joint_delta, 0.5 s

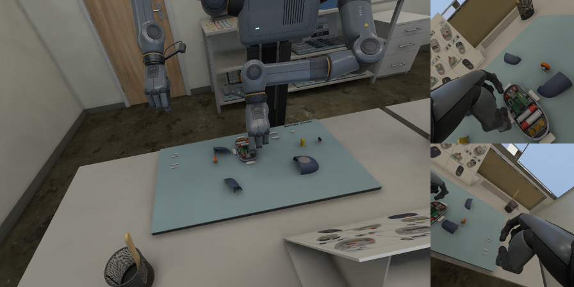R joints 18 137 -65 135 -11 -4 124, 401 -399 936, 0 0 -100, 100 0 0, 2, tips 17 33 108, 25 59 109, 6 44 75, -13 40 67. L joints 49 12 -77 96 18 -92 92, 461 -131 805, -12 0 -99, -99 -5 12, 18, tips 17 -22 107, 26 -70 109, 6 -44 75, -13 -40 67. Torso joints 639. Base. Camera 992 -180 1259, -77 -11 -63, -3 99 -14

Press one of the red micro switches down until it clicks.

R501500499500500500500501t500500500i499500500m500500499r500500499 L483474500464485478555499t501500500i500501500m500500499r500500500
